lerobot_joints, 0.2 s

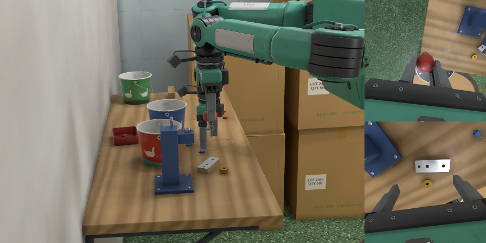R joints 91 41 -112 117 -100 71 -71, 484 -162 111, 0 0 -100, -52 -85 0, 110. L joints 99 37 -93 105 -82 90 -123, 562 142 292, 0 0 -100, -18 -98 0, 34. Torso joints 687. Base. Camera 942 1497 734, -21 -93 -31, -97 23 -3
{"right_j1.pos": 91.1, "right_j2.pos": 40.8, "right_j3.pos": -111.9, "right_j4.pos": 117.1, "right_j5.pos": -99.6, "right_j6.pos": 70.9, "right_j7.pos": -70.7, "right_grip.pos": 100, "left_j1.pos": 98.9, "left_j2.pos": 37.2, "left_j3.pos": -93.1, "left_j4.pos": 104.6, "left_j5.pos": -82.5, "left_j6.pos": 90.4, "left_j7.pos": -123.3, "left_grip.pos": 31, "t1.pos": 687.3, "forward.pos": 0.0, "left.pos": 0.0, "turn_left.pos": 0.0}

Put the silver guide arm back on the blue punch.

{"right_j1.pos": 87.4, "right_j2.pos": 42.6, "right_j3.pos": -114.0, "right_j4.pos": 115.9, "right_j5.pos": -104.1, "right_j6.pos": 67.9, "right_j7.pos": -65.9, "right_grip.pos": 100, "left_j1.pos": 98.9, "left_j2.pos": 37.2, "left_j3.pos": -92.9, "left_j4.pos": 104.6, "left_j5.pos": -82.4, "left_j6.pos": 90.6, "left_j7.pos": -123.3, "left_grip.pos": 22, "t1.pos": 685.9, "forward.pos": -0.1, "left.pos": -0.1, "turn_left.pos": 0.0}
